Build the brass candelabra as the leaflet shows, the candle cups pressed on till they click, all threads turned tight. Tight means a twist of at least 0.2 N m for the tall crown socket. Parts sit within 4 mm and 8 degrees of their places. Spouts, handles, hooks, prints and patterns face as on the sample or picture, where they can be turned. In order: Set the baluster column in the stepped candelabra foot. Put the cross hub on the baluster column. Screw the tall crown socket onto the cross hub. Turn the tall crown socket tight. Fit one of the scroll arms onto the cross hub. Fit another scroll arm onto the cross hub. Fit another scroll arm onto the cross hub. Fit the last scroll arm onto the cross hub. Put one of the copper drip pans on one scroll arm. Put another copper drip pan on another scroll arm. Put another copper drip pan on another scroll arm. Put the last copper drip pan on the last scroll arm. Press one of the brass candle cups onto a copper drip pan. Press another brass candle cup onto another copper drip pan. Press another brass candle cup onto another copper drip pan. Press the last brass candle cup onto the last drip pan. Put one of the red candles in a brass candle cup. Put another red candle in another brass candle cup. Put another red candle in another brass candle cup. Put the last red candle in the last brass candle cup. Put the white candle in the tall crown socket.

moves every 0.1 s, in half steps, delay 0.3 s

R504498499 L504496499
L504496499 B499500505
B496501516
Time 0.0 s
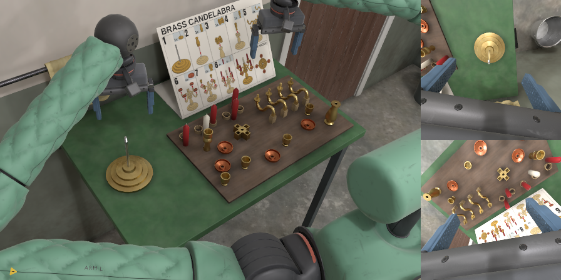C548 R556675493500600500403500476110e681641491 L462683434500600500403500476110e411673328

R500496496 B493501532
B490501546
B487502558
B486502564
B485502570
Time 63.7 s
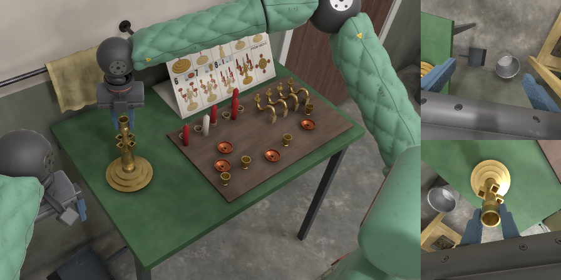C548 R459703443500600498599500514027e581621466 L440683351500600500422500438110e437673235

R503496501500502500500
R503496501500512500500
R503496501500524500500
R503496501500528500500
R503496501499526498500
hold
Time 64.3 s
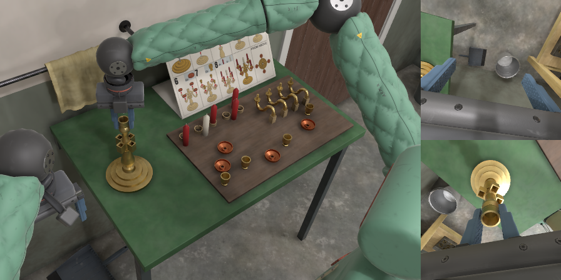C548 R459703443500600499599500512027e581621466 L440683352500600500422500438110e437673235

hold
R505496502500504500510
R505496502500504500506
R504496500500504500509
hold
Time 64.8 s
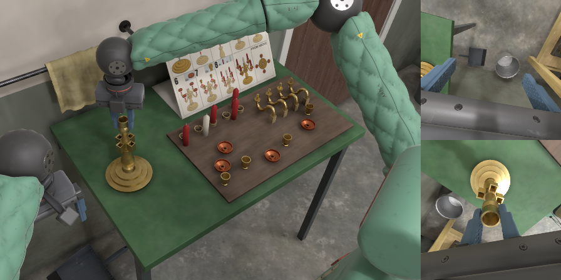C548 R458703443500600498600500497027e581619464 L440683352500600500422500438110e437673235

hold
hold
hold
R504482500
R504458500
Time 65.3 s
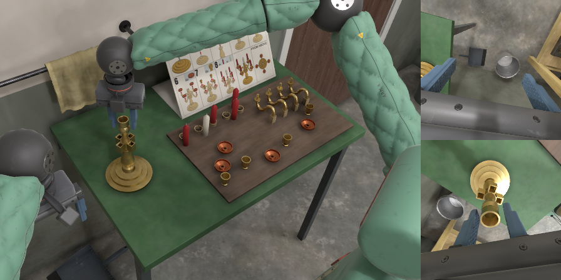C548 R459703443500600498600499495040e581619464 L440683352500600500422500438110e437673235

R512438504500488500500
R526436512500472500500
R543454525501456502500
R559486534501442502500e539520543
R568512539500434500500e545532552
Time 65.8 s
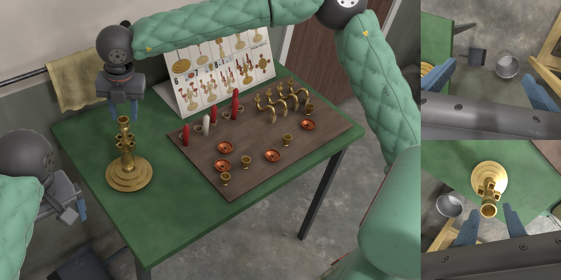C548 R460694444501600498600499501040e583617464 L440683351500600500422500438110e437673235

R570522540500430500500e547540557
R570524540500432500500
R570522538501432502489
R572524539501430502500
R572522539500432500500
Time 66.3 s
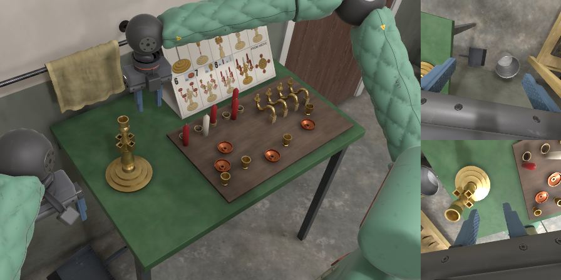C548 R476694454500600499584500555040e598621476 L440683352500600500422500438110e437673235

R572524539500432500500e553546546
R570524540500430500500e555546544
R570522540500430500500e556548541
R573524541500430500500e557550539
R573524541500432500500
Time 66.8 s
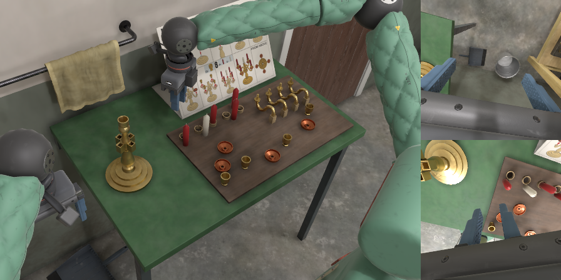C548 R494701464500600499534501594029e617632491 L440683352500600500422500438110e437674235

R570524540500432500500
R570522540500432500500
R572524539500430500500e562548524
R572524539501430502500e563546519
R572524539500430500500e562546518
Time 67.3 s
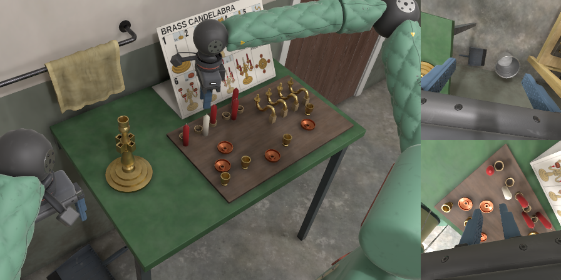C548 R513708476500600499471501596029e635644501 L440683352500600500422500438110e437674235

R573524541500430500500e563548515
R570524540500432500500e562546511
R571524542500430500500e563546509
R570522540500430500500e560544506
R572522539500430500500e563542502
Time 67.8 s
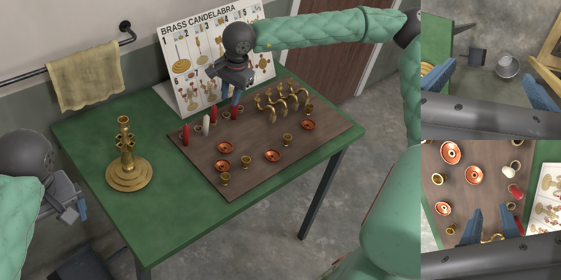C548 R532715487499600499419500558029e655656506 L440683352500600500422500438110e437674234

R570524540500432500500e564542500
R570524540502432499500e561540497
R570524540502432499500e557536494
R570528538500432500500e557538492
R570534538500432500500e556538490
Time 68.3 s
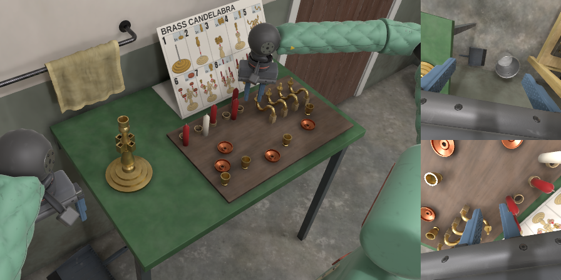C548 R550722498500600499400499497029e675668506 L440683352500600500422500438110e437674234

R557540532500446500500
R535540519500466500500
R516532509500482500500
hold
hold
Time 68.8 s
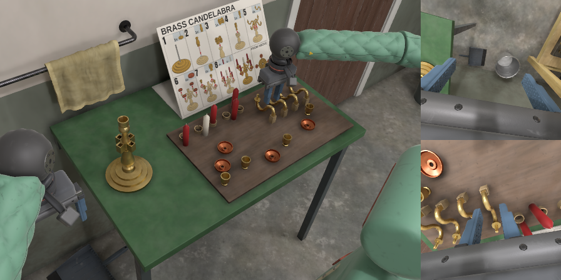C548 R566730507500600499415499447029e692678503 L440682352500600500422500438110e437674234

R504496499
R504498499
R502508499
R502522499502498499500
R502532499
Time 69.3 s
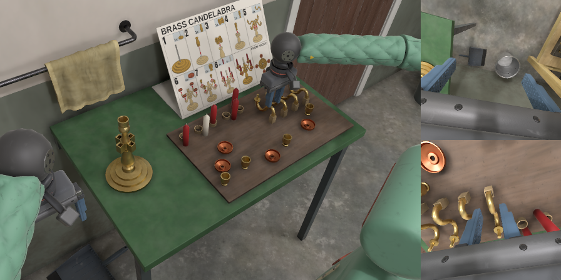C548 R568735508500600499420499440029e694680503 L440683352500600500422500438110e437674235

R502532499
R502522499
hold
hold
R504496499500500500471
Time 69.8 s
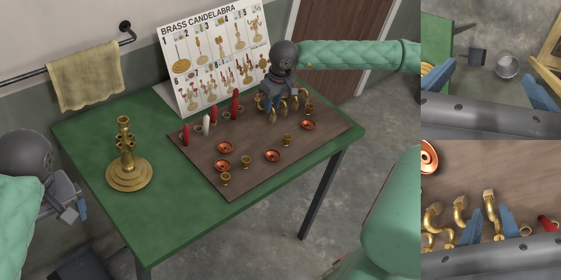C548 R568742508500600500420500439029e694682504 L440683352500600500422500438110e437674235

hold
R502498499
hold
hold
hold
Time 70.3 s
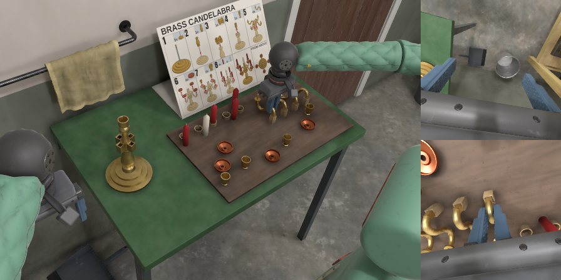C548 R568742508501600500420500439011e694683504 L440683352500600500422500438110e437674234

R502474499e492488501
R500446500e496478500
R494416496501500502500e489472500
R484404491501498502500e477466502
R459412477500496500500e448460511
R433428463500496500500e425458517
R418446456500494500500e409460519
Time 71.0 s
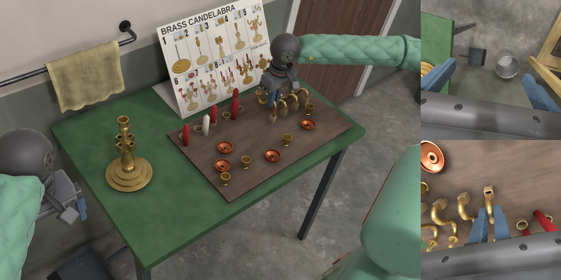C548 R567733508500600500420500439011e694679503 L440683352500600500422500438110e437674234

R412454452501494502500e404464516
R410458452501494502500e400466513
R412460452501494502500e395468509
R412460453501494502500e398470506
R412460452501492502500e394470501
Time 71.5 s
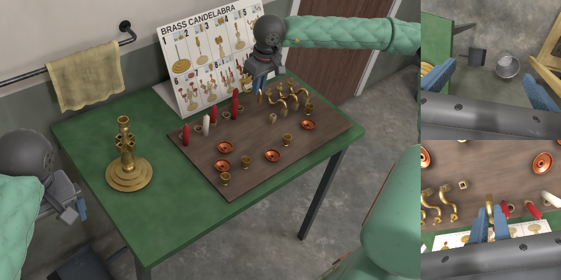C548 R552716500500600500423500436011e675668506 L440683352500600500422500438110e437674234

R412462452501492502500e394472496
R409462450501494502500e390472492
R412462452500494500500e393474488
R412460452501494502500e394476484
R412460452501494502500e394478479
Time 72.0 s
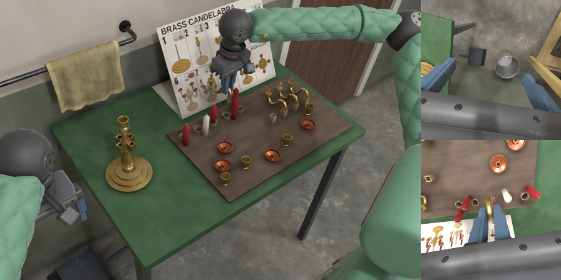C548 R524705485500600500428500431011e649658507 L440683352500600500422500438110e437674235

R412460452501494502500e393480476
R410460452501492502500e393480471
R409460450501492502500e394482467
R412462452501494502500e397486463
R410462452501494502500e395486458
